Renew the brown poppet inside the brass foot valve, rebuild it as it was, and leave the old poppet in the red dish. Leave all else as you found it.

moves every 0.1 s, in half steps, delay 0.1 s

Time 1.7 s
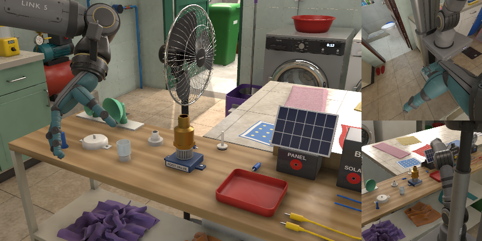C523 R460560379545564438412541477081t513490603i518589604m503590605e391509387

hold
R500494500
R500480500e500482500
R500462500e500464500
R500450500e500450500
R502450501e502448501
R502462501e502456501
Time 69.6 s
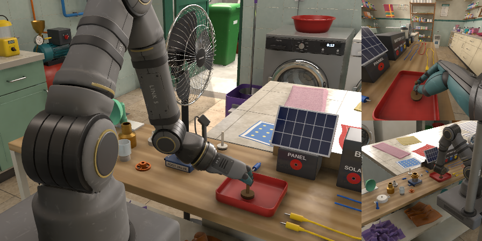C523 R537609422550573546570496429000t513529604i514545606m505537554e476505397

R500498500500498500500t500499500i500501500m500499500
R500498500500498500500t500498500i500502500
R500496497500502500500t500498500i500502500
R492482490500502500500t500495500i499507500m500500501
R484464489500496500500t500490500i499513500m500500502
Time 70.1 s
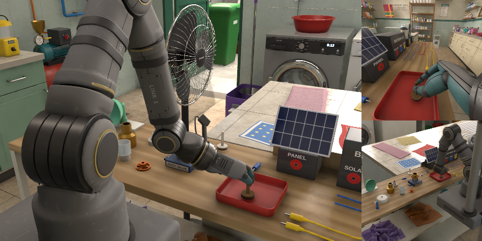C523 R536609422551573546570496429003t513526604i514547606m505536555e476504396

R479446512500482500500t500492500m500500506
R483440549502470501500t500496500
R490452588503458500500t500501500i500502500m500500504
R495468616504450501500t500501500
R499484631504446501500m500500502
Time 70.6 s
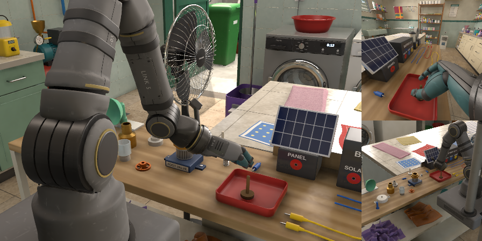C523 R532598431541572556582497443016t513519604i513560606m505536561e473497388

R500492636504444501500
R500502636504444501500
R500510634504444501500
R501520628505446503500
R502526616505450503500
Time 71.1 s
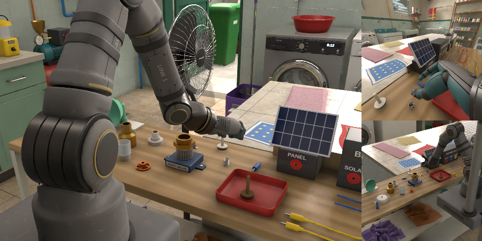C523 R531598462514571569598498482016t513519604i513559606m505536562e477503395

R500528590503462502500
R501524562502474501500
R500516532502486501500
hold
hold
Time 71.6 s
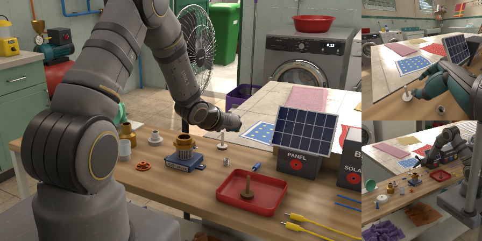C523 R530603478496570572600500505016t513519604i513559606m505536562e483509400

hold
hold
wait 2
R500510514
R499522526
R498532538
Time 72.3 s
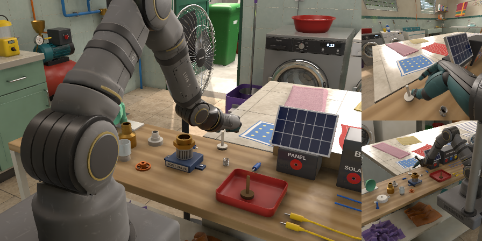C523 R530604480496569572600500505016t513519604i513559606m505536562e484511402

R498534538
R497530532
R498522523
hold
R501504506
